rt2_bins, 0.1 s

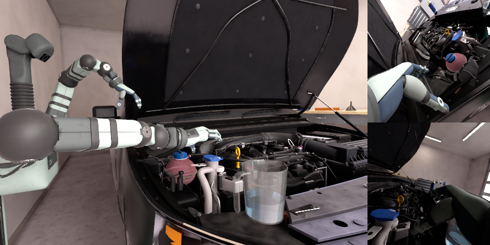R 653 -267 901, 64 48 -60, 77 -37 53, 81, tips 13 -10 103, 18 89 104, 3 90 105, -11 90 102. L 446 105 1039, 0 1 -100, -100 -1 0, 81, tips 13 10 103, 18 -89 104, 3 -89 105, -11 -90 102. Camera 328 -867 1033, 38 92 -8, 92 -38 -3

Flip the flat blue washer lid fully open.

0 141 130 119 135 121 126 0 128 128 128 128 128 128 128 128 128 128 128 128 128 128 128 128 128 128 0 128 128 128 128 128 128 128 128 128 128 128 128
